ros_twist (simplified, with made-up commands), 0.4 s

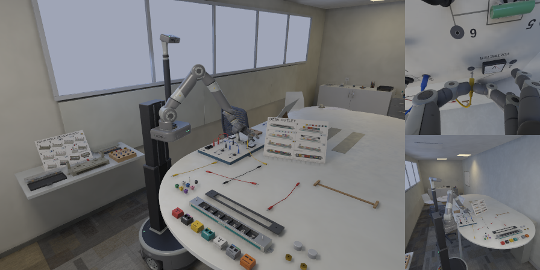R 583 296 73, 61 -7 -79, 33 93 17, 4, tips 0 -16 159, 30 92 177, 0 11 161, -30 92 177. Base. Camera 1250 -1362 798, -51 79 -35, 84 54 -2

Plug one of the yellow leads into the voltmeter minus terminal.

twist: {linear: {x: 0.001, y: -0.005, z: -0.021}, angular: {x: 0.00, y: 0.00, z: 0.00}}
gripper: {position: 0.000}
thumb: {thumb_x: 0.000, thumb_y: 0.000, thumb_z: 0.000}
index: {index_x: 0.000, index_y: 0.000, index_z: 0.000}
middle: {middle_x: 0.000, middle_y: 0.000, middle_z: 0.000}
ring: {ring_x: 0.000, ring_y: 0.000, ring_z: 0.000}
cmd_vel: {linear: {x: 0.000, y: 0.000}, angular: {z: 0.000}}
